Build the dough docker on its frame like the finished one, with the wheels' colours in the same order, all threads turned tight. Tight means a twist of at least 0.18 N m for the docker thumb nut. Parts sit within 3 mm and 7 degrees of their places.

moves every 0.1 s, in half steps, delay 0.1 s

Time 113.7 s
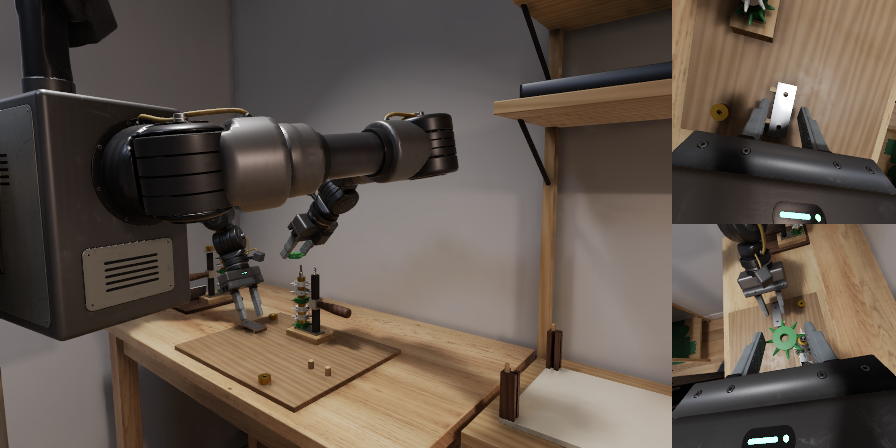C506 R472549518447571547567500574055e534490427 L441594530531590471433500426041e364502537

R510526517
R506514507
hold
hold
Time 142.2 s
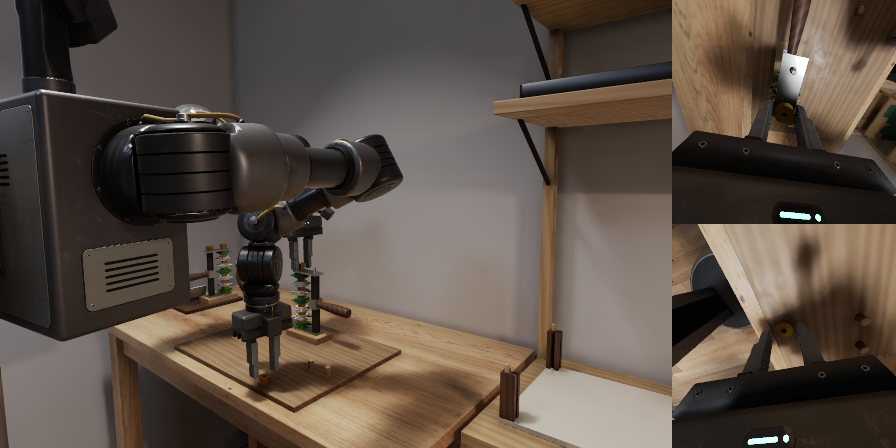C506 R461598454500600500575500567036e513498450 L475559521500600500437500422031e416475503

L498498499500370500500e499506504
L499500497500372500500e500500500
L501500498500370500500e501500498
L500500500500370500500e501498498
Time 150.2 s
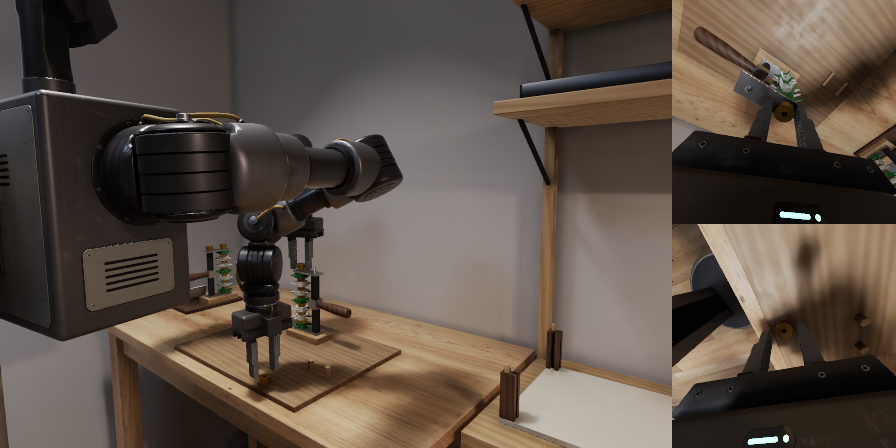C506 R461598454500600500575500567036e513498450 L475560521500600500406500535031e417480504

hold
hold
L500500500500550500491e497480497
L500500500500600500500
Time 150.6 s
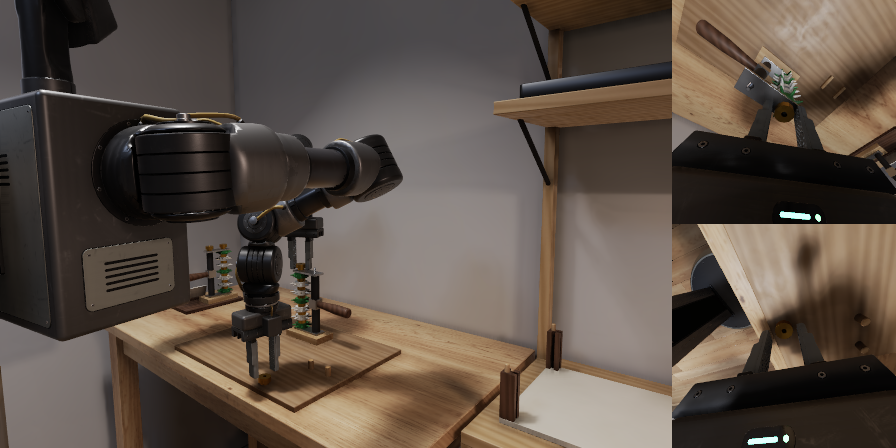C506 R461598454500600500575500567036e513498450 L475560521500600500405500532031e417480504

L498500499500628500500
L499500497500632500500
L498500499500630500500
L500500500500630500500e498484495
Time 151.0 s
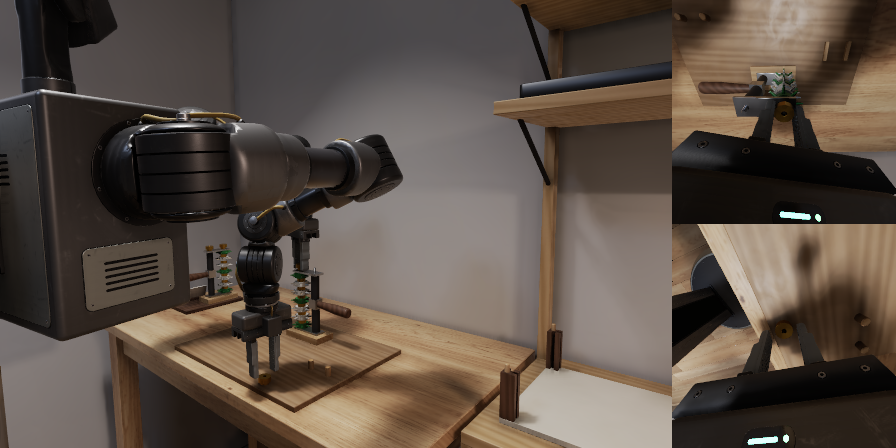C506 R461598454500600500575500567036e513498450 L475560521500600500454500589025e416475503

L500500500500628500500e499492497
L500500500500630500500e501498498
L498500499500630500500e500498500
L497500501500630500500e500498500
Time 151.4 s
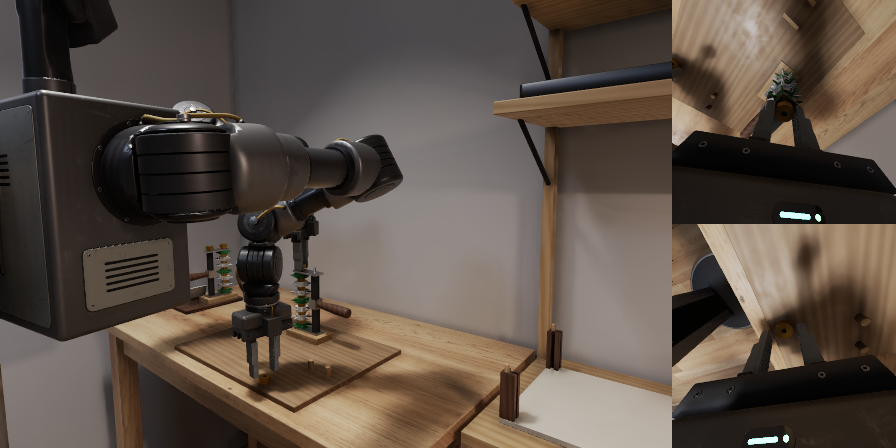C506 R461598454500600500575500567036e513498450 L475560521500600500541500591025e416472502

L499500502500630500500e500500500
L499500502500630500500e500502500
L500500500500630500500e500502500
L500500500500630500500e497500501
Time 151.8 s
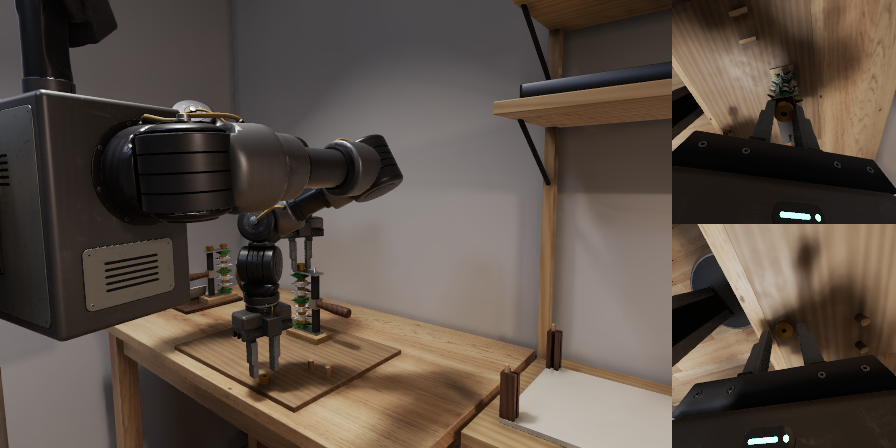C506 R461598454500600500575500567036e513498450 L475560521500600500596500526025e416472502

L500500500501632498500e499500502
L500500500501630498500e499500502
L500500500500630500500e500500500
L502500501500630500500e501498498
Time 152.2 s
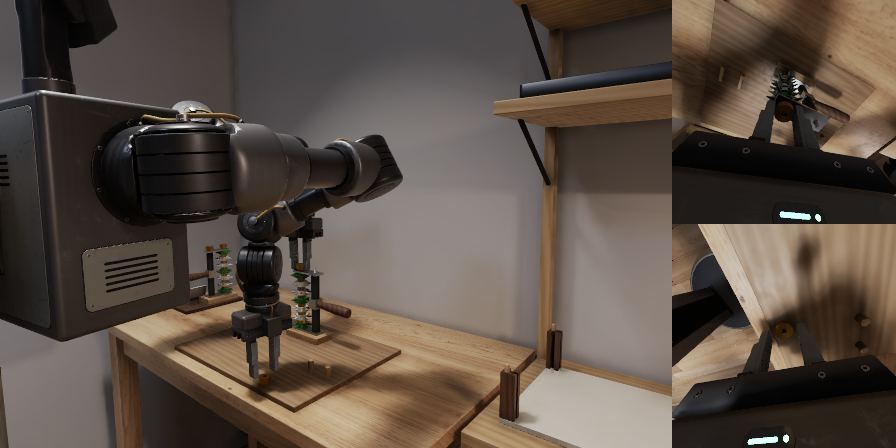C506 R461598454500600500575500567036e513498450 L475560521500600500581500441025e415472502

L502500501500630500500e498498499
L500500500500630500500e497500501
L500500500500632500500e500500500
L500500500500630500500e499502502
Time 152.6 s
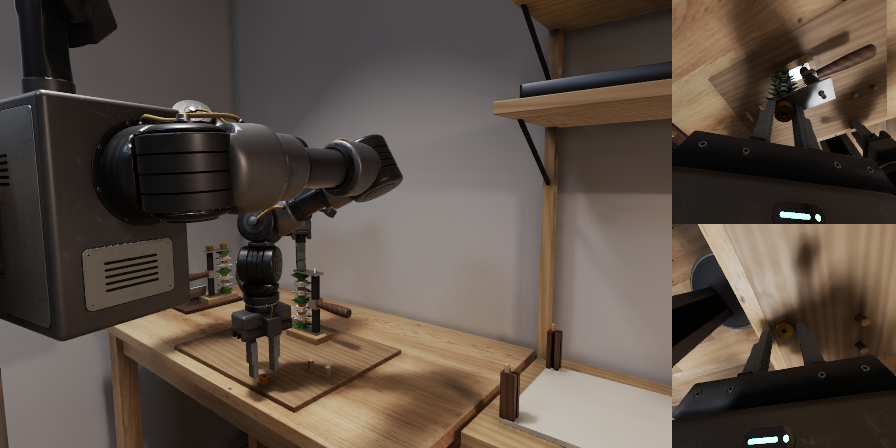C506 R461598454500600500575500567036e513498450 L475560521500600500505500400025e416472502

L501500498500630500500e497500501
L501500498500630500500e500500500
L503500499500632500500
L501500498500614500506
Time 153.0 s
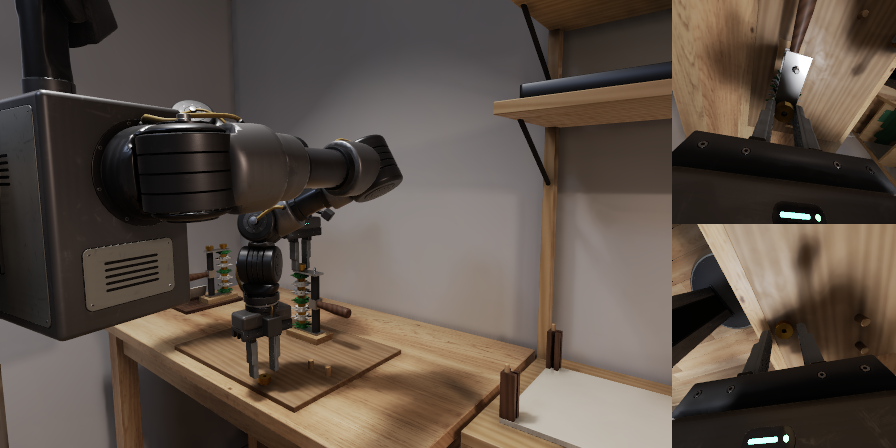C506 R461598455500600500575500567036e513498450 L475560521500600500425500434025e416472502

L501500498500536500500
L501500498500446500500
L500500500500392500500
L499500502500380500500
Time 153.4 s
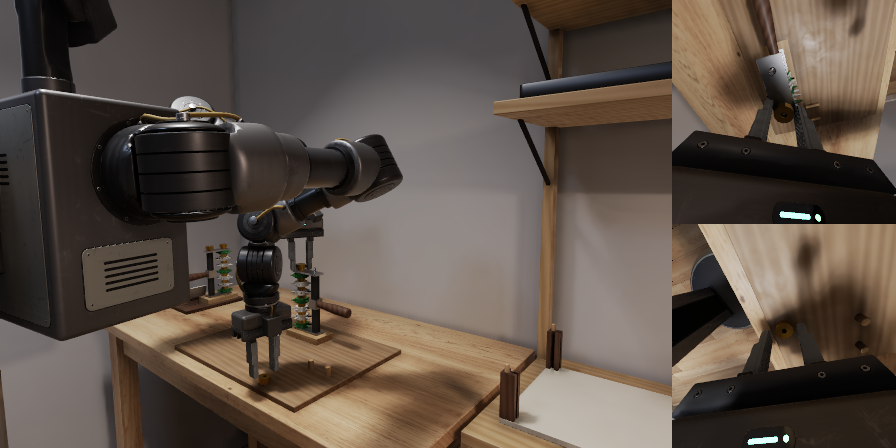C506 R461598454500600500575500567036e513498450 L475560521500600500409500459031e416471502

L499500502500380500500
L498500499500382500500
L498500499500380500500
L500500500500382500500e499508504
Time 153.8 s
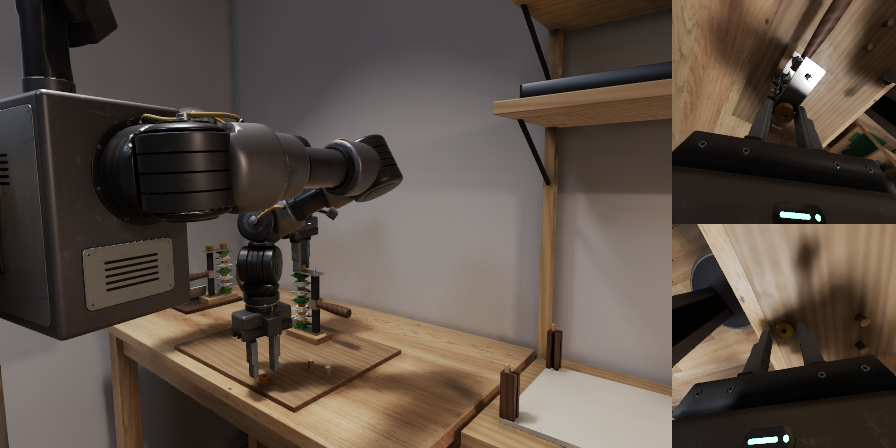C506 R461598455500600500575500567036e513498450 L475560521500600500468500405031e416476503

L500500500500382500500e500500500
L500498500500380500500e498494499
L498500499500380500500e500500500
L500500500500380500500e501498498
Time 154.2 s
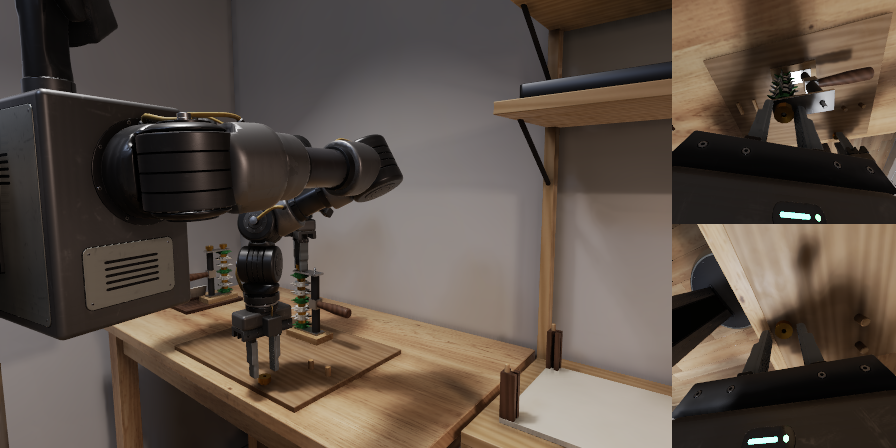C506 R461598455500600500575500567036e513498450 L475560521500600500547500412031e416478504

L500500500500380500500e500500500
L500498500500380500500e500500500
L501500498500380500500e500500500
L500500500500380500500e500500500
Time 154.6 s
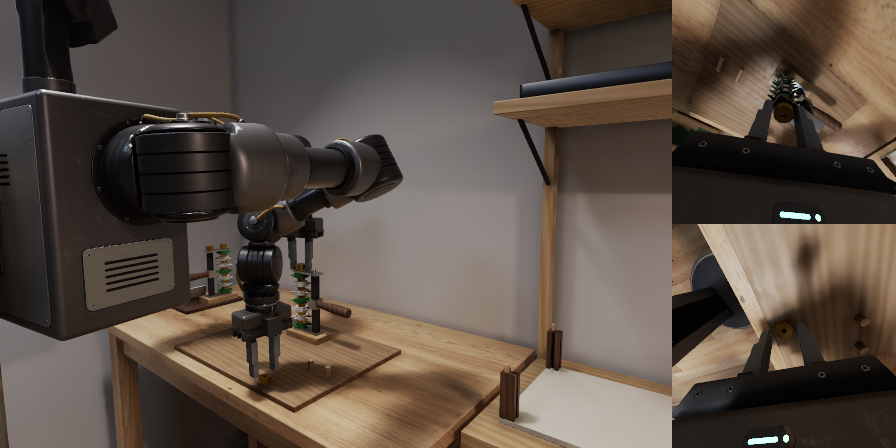C506 R461598455500600500575500567036e513498450 L475560521500600500597500474031e416477504

L500500500500380500500e500500500
L498500499500382500500e500500500
L498500499500380500500e500500500
L500498500500380500500e500500500
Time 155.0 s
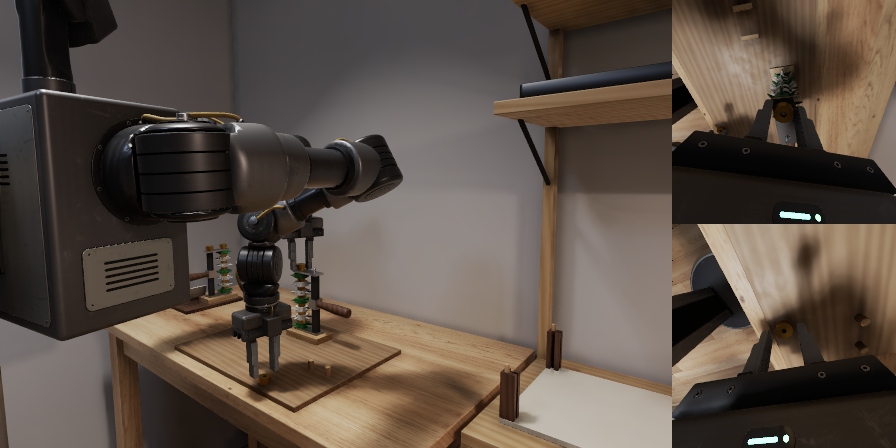C506 R461598454500600500575500567036e513498450 L475560521500600500585500553031e416478504

L500500500500380500500e500500500
L500500500500388500500e501498498
L498500499500426500500
hold
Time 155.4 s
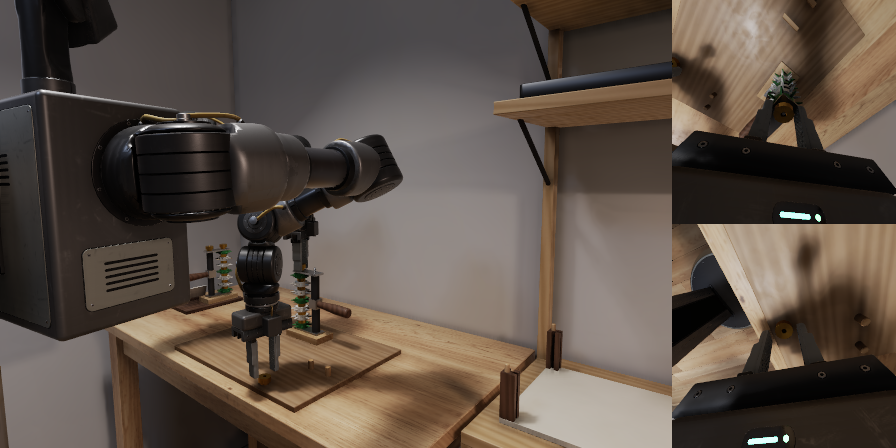C506 R461598454500600500575500567036e513498450 L475560521500600500520500598031e416477504

hold
hold
L500500500500540500491
L500500500500580500500
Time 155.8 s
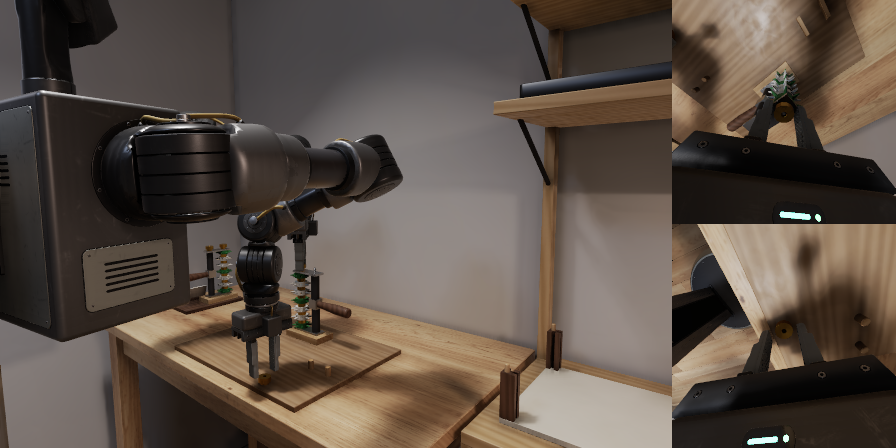C506 R461598454500600500575500567036e513498450 L475560521500600500506500600031e416477504

L501500498500604500500e500470489
L500500500500606500500
L500500500500606500500e500486494
L500500500500604500500e501498498
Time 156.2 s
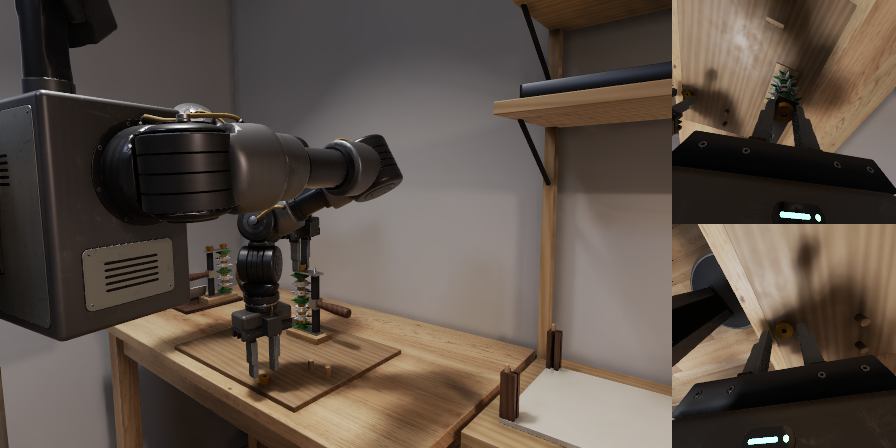C506 R461597454500600500575500567036e513498450 L475560521500600500563500578025e416473503

L500500500500604500500e499502502
L500500500500606500500e500500500
L500500500500606500500e500500500
L500500500500602500500e500500500
